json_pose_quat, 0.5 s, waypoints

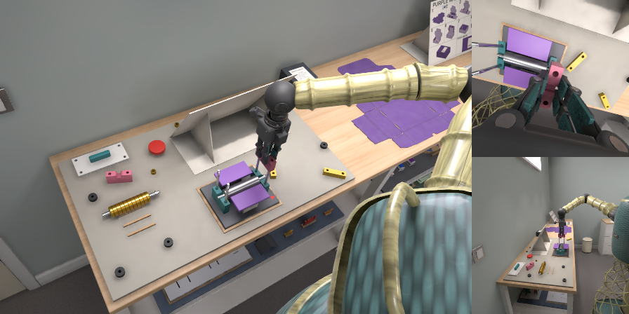R 575 -370 202, 0 0 -100, -16 -99 0, 20. Base. Camera 130 248 1097, 43 -46 -78, -65 -76 10
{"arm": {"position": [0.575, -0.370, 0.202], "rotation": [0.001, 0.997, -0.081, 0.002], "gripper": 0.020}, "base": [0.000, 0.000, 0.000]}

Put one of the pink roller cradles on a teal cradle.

{"arm": {"position": [0.575, -0.371, 0.195], "gripper": 0.009}}
